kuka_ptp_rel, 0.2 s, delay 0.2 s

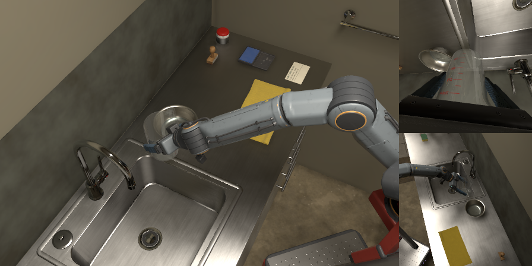R joints -62 38 88 -62 30 87, 515 656 1066, 65 29 -70, -41 91 0, 115. Torso joints 686. Camera -323 758 2158, 59 -17 -79, -29 -96 -2

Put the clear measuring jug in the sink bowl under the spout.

PTP_REL {A1 -3.42, A2 2.33, A3 -0.67, A4 -1.22, A5 2.89, A6 5.71}
GRIP(105.2)
